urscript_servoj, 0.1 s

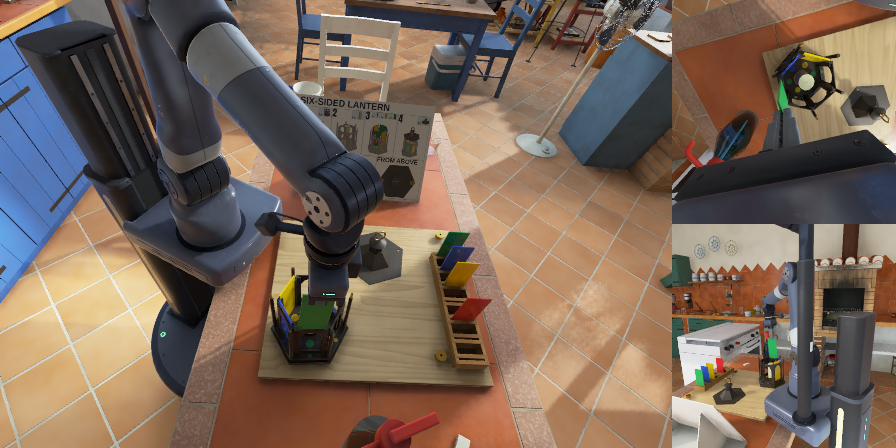R joints 17 17 91 -3 74 -46, 419 -122 287, -6 -3 -100, -49 87 1, 2. Torso joints 483. Base. Camera 521 -353 748, -24 61 -75, 89 45 8
servoj([0.3028, 0.3037, 1.5906, -0.0449, 1.2953, -0.8009])
rq_move(250)
set_torso([0.483])
set_base([0.000, 0.000, 0.0000])

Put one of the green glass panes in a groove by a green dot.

servoj([0.3481, 0.2694, 1.6388, 0.0041, 1.2392, -0.8601])
rq_move(255)
set_base([0.000, 0.000, 0.0001])
